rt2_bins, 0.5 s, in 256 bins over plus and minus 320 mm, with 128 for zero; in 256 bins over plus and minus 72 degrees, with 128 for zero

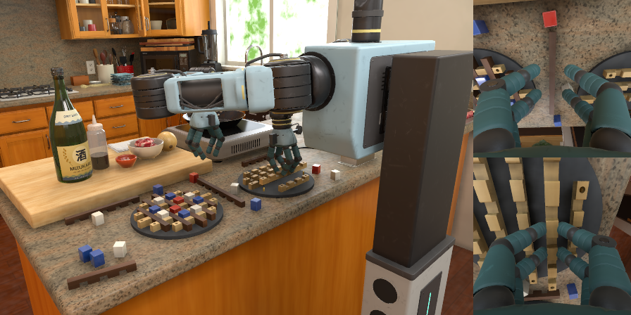R 321 -35 54, -9 0 -100, -99 -3 9, 8, tips 19 -12 130, 19 12 130, -19 12 130, -19 -12 130. L 470 155 120, 0 0 -100, -4 -100 0, 28, tips 19 22 131, 19 -22 131, -19 -22 131, -19 22 131. Base. Camera -427 784 469, 73 -61 -32, -65 -76 -2

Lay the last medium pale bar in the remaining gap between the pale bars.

0 128 128 124 127 129 129 255 128 128 128 128 128 128 128 128 128 128 128 128 128 128 128 128 128 128 191 128 128 128 128 128 128 128 128 128 128 128 128 128 128 128
